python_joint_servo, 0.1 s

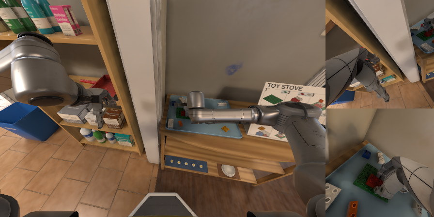R joints 60 52 -78 121 30 -85 97, 618 -156 33, 2 -2 -100, 99 -17 2, 25, tips 15 29 134, 27 69 135, 8 70 135, -11 47 60. L joints 59 75 -28 140 -106 98 -108, 431 225 230, 0 0 -100, -100 0 0, 104, tips 9 10 133, 25 -112 135, 6 -113 135, -11 -113 131. Torso joints 617. Base. Camera 133 1 558, 71 0 -71, 0 -100 0
right.servo_j([1.050, 0.902, -1.353, 2.119, 0.530, -1.488, 1.689])
right.gripper.move(0.025)
right.move_thumb(0.015, 0.029, 0.134)
right.move_index(0.027, 0.069, 0.135)
right.move_middle(0.008, 0.070, 0.135)
right.move_ring(-0.011, 0.047, 0.060)
left.servo_j([1.029, 1.305, -0.495, 2.445, -1.857, 1.714, -1.886])
left.gripper.move(0.104)
left.move_thumb(0.009, 0.010, 0.133)
left.move_index(0.025, -0.112, 0.135)
left.move_middle(0.006, -0.113, 0.135)
left.move_ring(-0.011, -0.113, 0.131)
torso.move(0.617)
base.move(0.000, 0.000, 0.000)

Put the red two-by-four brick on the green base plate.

right.servo_j([1.035, 0.892, -1.365, 2.098, 0.516, -1.473, 1.689])
right.gripper.move(0.010)
right.move_thumb(0.020, 0.070, 0.116)
right.move_index(0.023, 0.049, 0.127)
right.move_middle(0.006, 0.048, 0.125)
left.servo_j([1.031, 1.302, -0.497, 2.438, -1.857, 1.714, -1.890])
torso.move(0.616)
